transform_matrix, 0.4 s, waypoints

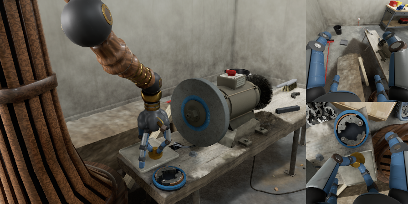R 192 -389 96, 0 0 -100, -2 100 0, 15, tips 0 -17 177, 116 0 177, -1 17 178, -116 0 177. L 640 196 726, 66 -56 -50, -13 -74 66, 195, tips 0 110 179, 110 0 179, 0 -110 179, -110 0 179. Base. Camera -607 -815 655, 82 44 -36, 45 -89 -6
right matrix: -1.000 -0.020 0.002 0.192 -0.020 1.000 -0.001 -0.389 -0.002 -0.001 -1.000 0.096; gripper: 0.015; thumb: 0.000 -0.017 0.177; index: 0.116 0.000 0.177; middle: -0.001 0.017 0.178; ring: -0.116 0.000 0.177
left matrix: 0.737 -0.131 0.663 0.640 0.373 -0.739 -0.561 0.196 0.563 0.661 -0.496 0.726; gripper: 0.195; thumb: 0.000 0.110 0.179; index: 0.110 0.000 0.179; middle: 0.000 -0.110 0.179; ring: -0.110 0.000 0.179
base: 0.000 0.000 0.000

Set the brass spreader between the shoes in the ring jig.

right matrix: -1.000 -0.016 -0.002 0.147 -0.016 1.000 -0.001 -0.461 0.002 -0.001 -1.000 0.088; gripper: 0.000; thumb: 0.000 0.008 0.160; index: 0.115 0.000 0.177; middle: 0.000 -0.019 0.151
left matrix: 0.737 -0.130 0.663 0.641 0.373 -0.740 -0.559 0.195 0.563 0.660 -0.497 0.726
base: 0.000 0.000 0.001
